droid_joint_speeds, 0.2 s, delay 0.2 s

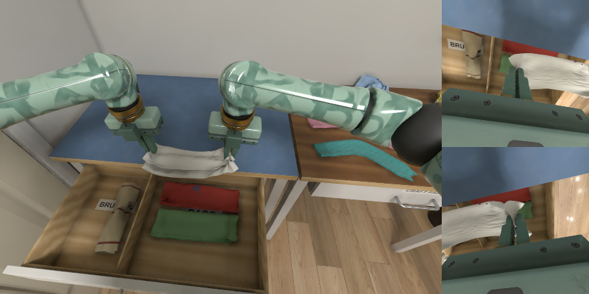R joints 89 12 -85 88 114 -106 110, 485 12 902, 0 8 -100, -1 -100 -8, 6. L joints 86 50 -81 106 117 -104 88, 485 220 905, 0 -10 -99, 1 -99 10, 3. Torso joints 285. Base. Head 5 50. Camera 165 7 1315, 64 6 -77, 9 -100 0

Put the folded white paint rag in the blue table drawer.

[0.01, 0.09, -0.11, 0.47, -0.05, 0.07, 0.36, 0.96, -0.03, 0.19, -0.07, 0.47, -0.11, 0.03, 0.28, 0.96, 0.000, 0.000, 0.000, 0.00, 0.00, 0.00]
